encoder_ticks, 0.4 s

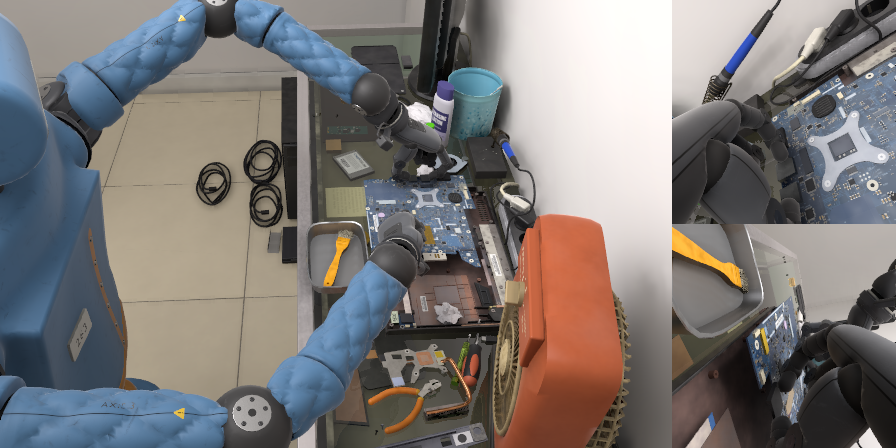R joints 90 4 -87 62 100 -29 -69, 666 154 50, 56 31 -77, -25 95 20, 12, tips 17 25 108, 25 63 110, 6 44 65, -13 42 58. L joints -54 138 43 81 80 -40 58, 701 357 46, -1 0 -100, -98 -18 1, 21, tips 17 -20 108, 26 -70 110, 6 -45 64, -14 -43 56. Torso joints 230. Camera 500 -556 823, 3 71 -70, 100 -5 0
3076,2092,1063,2758,3188,1721,1259,12,17,25,108,25,63,110,6,44,65,-13,42,58,1435,3618,2541,2975,2959,1597,2712,21,17,-20,108,26,-70,110,6,-45,64,-14,-43,56,230

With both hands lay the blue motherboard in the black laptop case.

3036,2076,1114,2684,3231,1685,1136,0,19,42,100,24,46,99,6,45,64,-13,42,58,1389,3664,2551,2910,2972,1620,2709,6,20,-39,101,24,-51,100,6,-45,63,-13,-43,56,230
